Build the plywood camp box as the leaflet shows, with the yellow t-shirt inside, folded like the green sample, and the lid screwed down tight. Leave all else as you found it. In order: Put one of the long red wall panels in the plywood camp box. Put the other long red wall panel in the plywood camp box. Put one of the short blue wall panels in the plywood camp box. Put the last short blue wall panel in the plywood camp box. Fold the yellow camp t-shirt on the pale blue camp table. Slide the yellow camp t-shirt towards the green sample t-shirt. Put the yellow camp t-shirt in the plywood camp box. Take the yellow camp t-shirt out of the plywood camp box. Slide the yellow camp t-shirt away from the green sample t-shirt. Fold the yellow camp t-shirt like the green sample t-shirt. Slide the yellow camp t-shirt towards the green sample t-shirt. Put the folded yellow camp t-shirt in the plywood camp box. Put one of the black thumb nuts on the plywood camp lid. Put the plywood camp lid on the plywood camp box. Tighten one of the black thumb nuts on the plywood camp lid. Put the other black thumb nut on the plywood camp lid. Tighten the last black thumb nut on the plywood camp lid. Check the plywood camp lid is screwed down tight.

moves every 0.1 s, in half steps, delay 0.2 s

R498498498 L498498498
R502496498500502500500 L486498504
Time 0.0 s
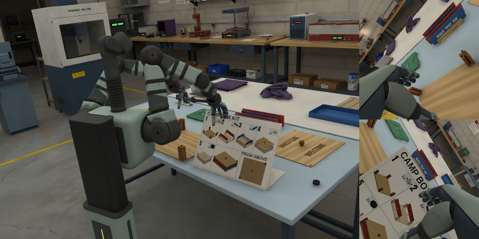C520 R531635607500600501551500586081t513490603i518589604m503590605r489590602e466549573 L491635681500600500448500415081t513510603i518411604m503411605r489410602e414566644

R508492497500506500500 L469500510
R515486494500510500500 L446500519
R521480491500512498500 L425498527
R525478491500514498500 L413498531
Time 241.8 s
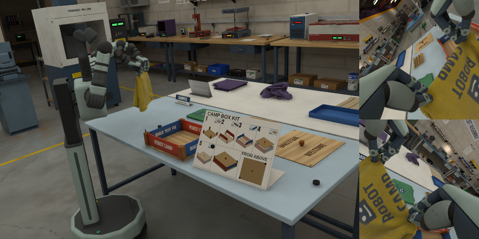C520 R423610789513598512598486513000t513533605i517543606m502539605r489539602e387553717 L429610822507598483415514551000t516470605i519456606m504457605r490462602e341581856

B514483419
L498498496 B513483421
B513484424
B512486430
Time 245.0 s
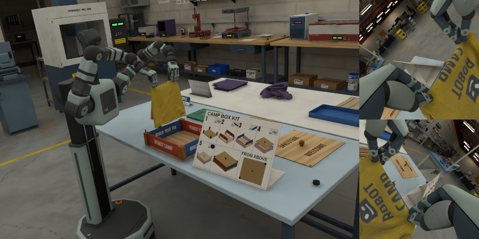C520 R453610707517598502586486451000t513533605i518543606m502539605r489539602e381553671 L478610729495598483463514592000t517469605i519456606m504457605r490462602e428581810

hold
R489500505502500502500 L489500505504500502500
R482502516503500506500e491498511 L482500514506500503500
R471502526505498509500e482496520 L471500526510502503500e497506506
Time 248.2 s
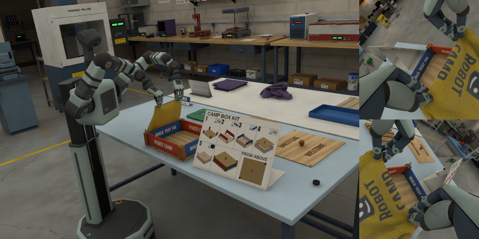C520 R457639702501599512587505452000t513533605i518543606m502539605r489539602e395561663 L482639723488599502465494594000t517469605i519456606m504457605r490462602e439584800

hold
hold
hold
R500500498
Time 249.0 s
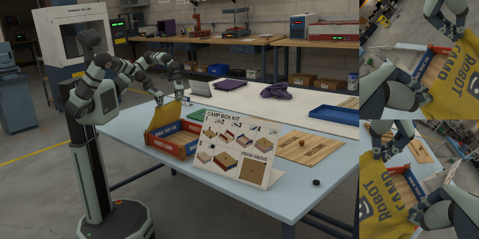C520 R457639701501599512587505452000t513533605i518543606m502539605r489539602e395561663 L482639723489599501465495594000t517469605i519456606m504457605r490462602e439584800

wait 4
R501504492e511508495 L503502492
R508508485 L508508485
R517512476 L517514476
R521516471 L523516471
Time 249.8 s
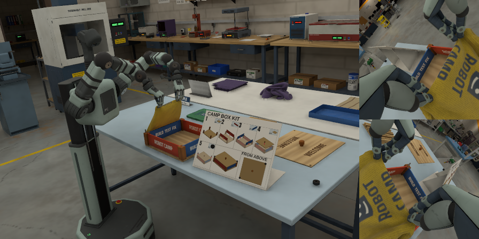C520 R458640701501599512587505452000t513533605i518543606m502539605r489539602e396562663 L483639723489599501465495594000t517469605i519456606m504457605r490462602e440584800

R522518469 L522516469498500500500
R522518469498500500500 L522516469
R522516469 L522518469
R522516469500500498500 L522518469500500498500
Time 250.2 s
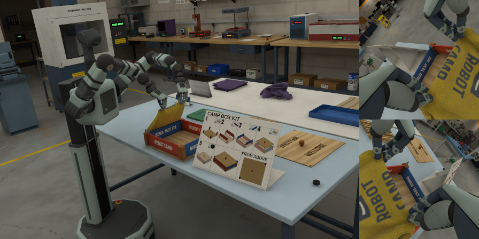C520 R462643695501599512587505452000t513533605i518543606m502539605r489539602e398564659 L488643717488599501465495594000t517469605i519456606m504457605r490462602e443584794

R520518467 L522518469
R520520469 L522520469498500498500
R521522471498500498500 L520522469
R521522471 L521524471498498498500
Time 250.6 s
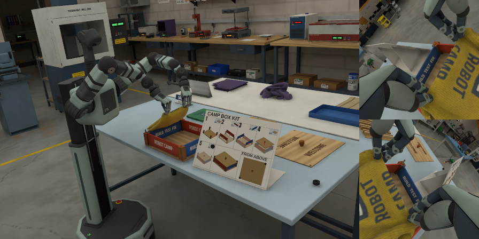C520 R468647689501599511587504452000t513533605i518543606m502539605r489539602e401567656 L493647711489599500465496594000t517469605i519456606m504457605r490462602e448586786

R519526474 L519524474
R519526474500500498500 L517526474498500498500
R517528474 L519526474
R517528474500502496500 L519528476498500498500
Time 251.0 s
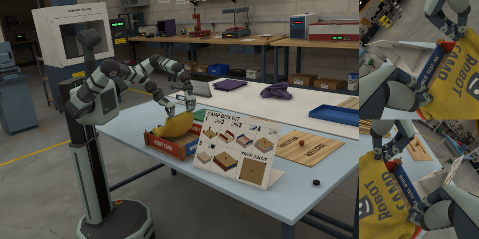C520 R473653683502599510587503452000t513533605i518543606m502539605r489539602e404570654 L498653704489599499465497593000t517469605i519456606m504457605r490462602e452588780

R517530476 L517528476
R517528476 L517528478498500498500
R517530476498500498500 L515530478498500498500
R515532476 L515532478
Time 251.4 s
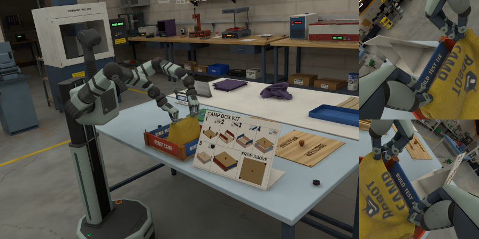C520 R478659677504599510587502451000t513533605i518543606m502539605r489539602e407575652 L503659699490599497465499594000t517469605i519456606m504457605r490462602e455592774

R514532480500500498500 L514534478
R514534480 L514534480
R514534480 L512534480
R512536482 L512536480
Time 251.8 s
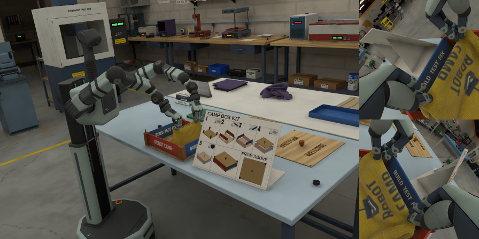C520 R482666672505600509587500451000t513533605i518543606m502539605r489539602e410579650 L507666694490599496465500594000t517469605i519456606m504457605r490462602e457597768

R510538483 L512536482
R510536483 L510534485
R508528485 L509528487
R505518489 L505520489
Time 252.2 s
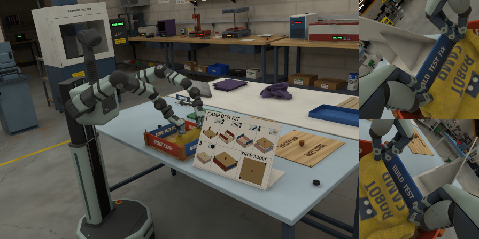C520 R485675669505599509587500451000t513533605i518543606m502539605r489539602e413585649 L511674690490599496465500594000t517469605i519456606m504457605r490462602e459603761

R501508494
R498502498 L498500498
hold
hold
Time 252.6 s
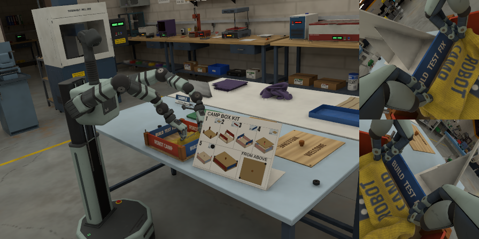C520 R487679666505599509587500451000t513533605i518543606m502539605r489539602e415589648 L512679688490599497465500594000t517469605i519456606m504457605r490462602e460607758

hold
hold
L496498502
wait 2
R498498500
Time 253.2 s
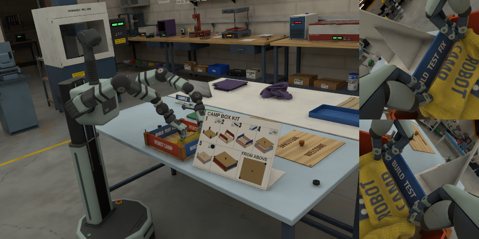C520 R487679666505599509587500451000t513533605i518543606m502539605r489539602e415589648 L512679688490599496465500594000t517469605i519456606m504457605r490462602e460607758

hold
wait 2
R493488505e499502494 L493486505500498502500
R487474512502502500500e493490495 L487474512498498502500
R482458518504504498500 L482458518498496502500
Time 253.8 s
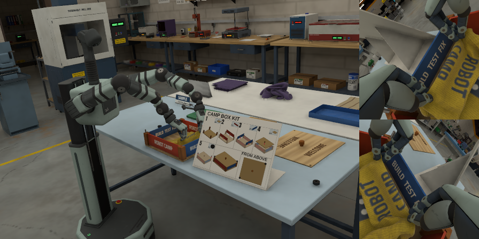C520 R487679666505599509587500451000t513533605i518543606m502539605r489539602e415589648 L513679688490599496465500594000t517469605i519456606m504457605r490462602e460607758

R477448523504506498500 L477448523498494504500
R475442525504506498500 L475442525498494504500e492476537
R477444523506504497500 L477444525498496504500e490478537
R479444523506504497500 L477444525497496506500
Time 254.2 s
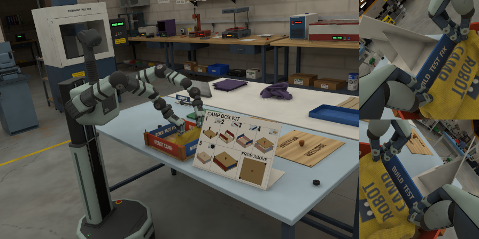C520 R484672670506599511586500449000t513533605i518543606m502539605r489539602e413584648 L509671692488599495462500592000t516469605i519456606m504457605r490462602e459601764

R477444523506506497500 L477444523499494506500
R475444523503506496500 L477444523499494506500
R475444523504506498500 L475444525498496504500
R475444525506506497500 L475444525498496504500
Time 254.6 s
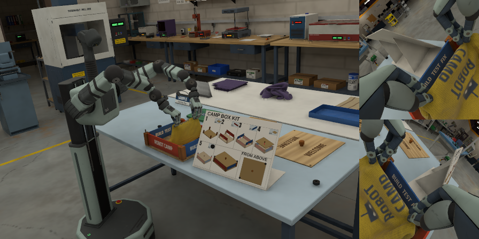C520 R480660676509599514584501446000t513533605i518543606m502539605r489539602e408576649 L505660697485599493458500591000t516469605i519456606m504457605r490462602e456595773

R475448525506504497500 L475446525499494506500
R475448525506504499500 L475446527499494506500
R473448525506506499500 L473446527501496506500
R471448528506506499500 L471448528501496506500
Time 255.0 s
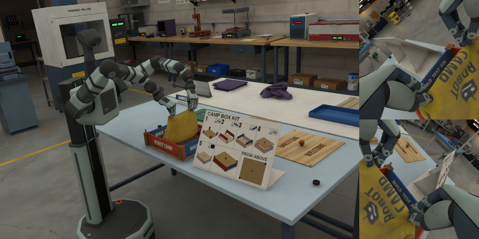C520 R475648681512598517582500442000t513533605i518543606m502539605r489539602e402569651 L500648703481598491455500589000t516469605i519456606m504457605r490462602e452589781

R469450530506506499500 L471450530501494508500
R469450530506506499500 L471450530501494508500
R471452530508504499500 L471450530501496506500
R471452528508504499500 L471450530501496506500
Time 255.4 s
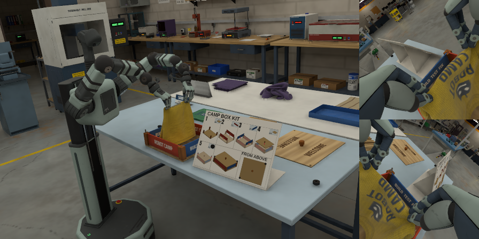C520 R469637688513597521579503439000t513533605i518543606m502539605r489539602e397563653 L494637709477597490451497587000t516469605i519456606m504457605r490462602e447585787

R471450528506506499500 L471450530501494508500
R469450530506506499500 L469452530501494508500e482490518
R468454532506504501500 L468452532501496506500e482492520
R466458534506504501500 L466456534501496506500
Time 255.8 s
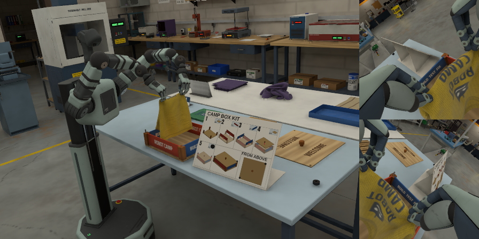C520 R464627695515596526577505436000t513533605i518543606m502539605r489539602e391559655 L489626716472595489448495585000t516469605i519456606m504457605r490462602e442581792

R464462537506504499500 L464462539
R461470541e486492520 L461470541502500504500
R457478543502500500500 L459476543
R457482543502500502500 L459482543
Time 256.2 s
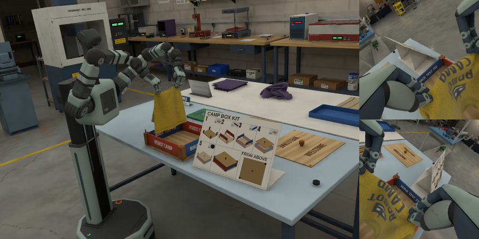C520 R457617703515594529575509434000t513533605i518543606m502539605r489539602e386555659 L482617724469594488445492583000t516469605i519456606m504457605r490462602e436579799

R459486541 L459486543
R466488536 L464488537502500502500
R475492525500498502500 L473490525
R485494510 L485494510
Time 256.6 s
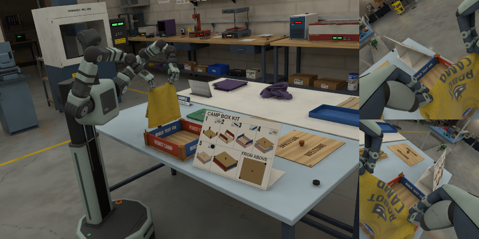C520 R448613712515594531574510434000t513533605i518543606m502539605r489539602e383553665 L473614734468594489446491584000t516469605i519456606m504457605r490462602e430580806

R494498501
hold
hold
hold
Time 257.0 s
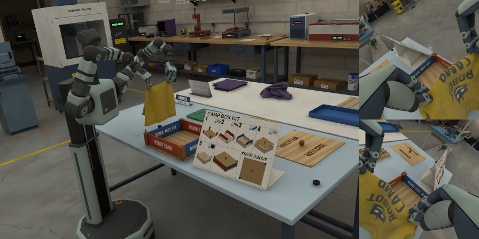C520 R445612716514594531575510435000t513533605i518543606m502539605r489539602e381553667 L470612737467594490446490583000t516469605i519456606m504457605r490462602e428581809

hold
hold
hold
hold
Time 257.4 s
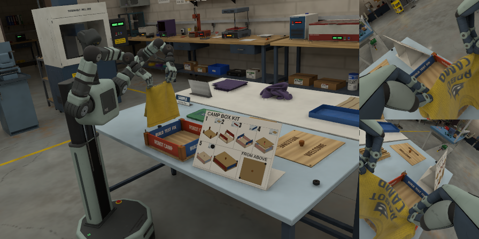C520 R445612716514594531575510435000t513533605i518543606m502539605r489539602e381553667 L470612737467594490446490583000t516469605i519456606m504457605r490462602e428581809

hold
hold
hold
hold
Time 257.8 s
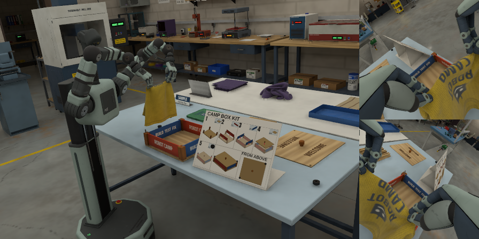C520 R445612716514594531575510435000t513533605i518543606m502539605r489539602e381553667 L470612737467594490446490583000t516469605i519456606m504457605r490462602e428581809

hold
hold
hold
hold
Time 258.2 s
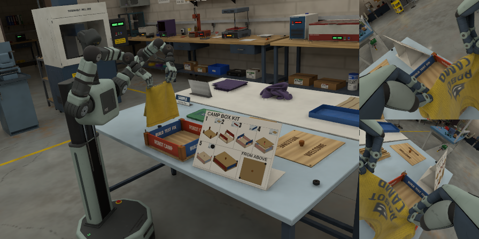C520 R445612716514594531575510435000t513533605i518543606m502539605r489539602e381553667 L470612737467594490446490583000t516469605i519456606m504457605r490462602e428581809

hold
hold
hold
hold
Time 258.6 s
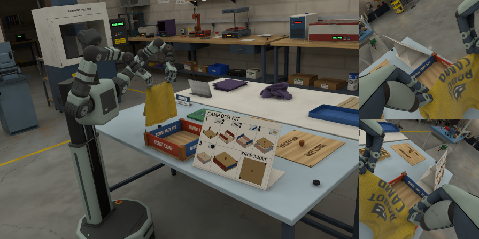C520 R445612716514594531575510435000t513533605i518543606m502539605r489539602e381553667 L470612737467594490446490583000t516469605i519456606m504457605r490462602e428581809

hold
hold
hold
hold
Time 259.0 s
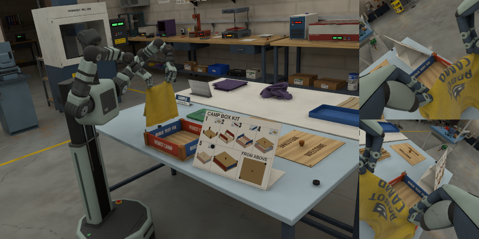C520 R445612716514594531575510435000t513533605i518543606m502539605r489539602e381553667 L470612737467594490446490583000t516469605i519456606m504457605r490462602e428581809

hold
hold
hold
hold
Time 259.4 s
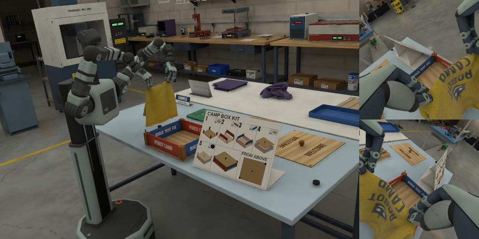C520 R445612716514594531575510435000t513533605i518543606m502539605r489539602e381553667 L470612737467594490446490583000t516469605i519456606m504457605r490462602e428581809

hold
hold
hold
hold
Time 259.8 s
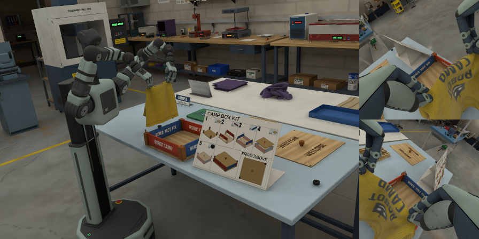C520 R445612716514594531575510435000t513533605i518543606m502539605r489539602e381553667 L470612737467594490446490583000t516469605i519456606m504457605r490462602e428581809

hold
hold
hold
hold
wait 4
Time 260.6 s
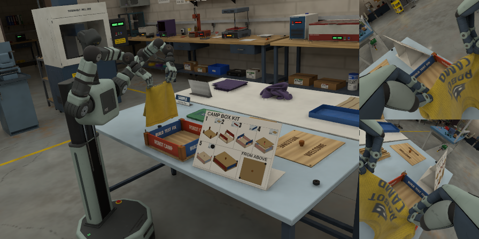C520 R445612716514594531575510435000t513533605i518543606m502539605r489539602e381553667 L470612737467594490446490583000t516469605i519456606m504457605r490462602e428581809

hold
Re489496507
Re477490513
R494498503 L494498503
R487498510498498502500 L487498510502502498500
R478500521495494505500 L480498520503506496500
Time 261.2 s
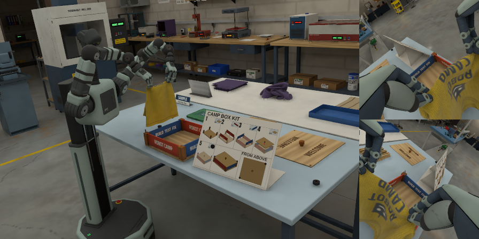C520 R445612716514594531575510435000t513533605i518543606m502539605r489539602e379552668 L470612737467594490446490583000t516469605i519456606m504457605r490462602e428581809

R470500532493490509500 L472498532507508495500
R464502539491486511500 L464500537507508495500
R464508537491484511500 L462508537509510493500
R470518532489484511500 L468518532509510493500
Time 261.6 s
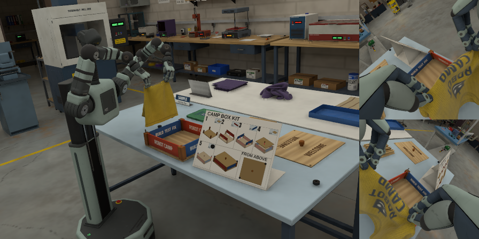C520 R440613721507596527578512438000t513533605i518543606m502539605r489539602e377551672 L466613743470595495449488585000t516469605i519456606m504457605r490462602e426581811

R479534523489484511500 L476532521507510491500
R488546514487486510500 L485544510507510491500
R497550504487486508500 L494550501507508491500
R505548493491488505500 L503548492503506492500
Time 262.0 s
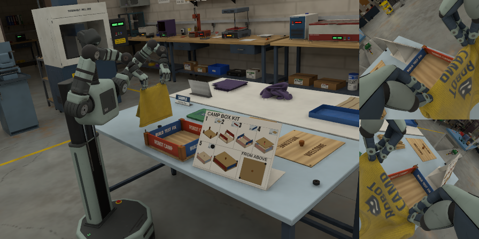C520 R435618728497598519584513447000t513533605i518543606m502539605r489539602e376552678 L460618750476597502455487588000t516469605i519456606m504457605r490462602e422585816

R514542480494492501500 L512542478499504494500
R520536469 L519536470498502496500
R524530465498500496500 L524530467498500498500
R526526463e536516480 L528528464496498498500
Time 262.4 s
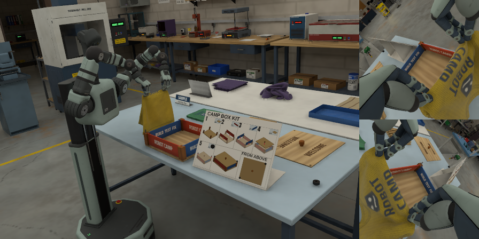C520 R437629725493599512587512452000t513533605i518543606m502539605r489539602e381555681 L462628747480598504458488590000t516469605i519456606m504457605r490462602e423590818

R526524465498502496500e541520475 L528526464
R528524464498500496500 L528522464496500497500
R528520462497500494500 L528518462
R527516460 L528516462498498498500
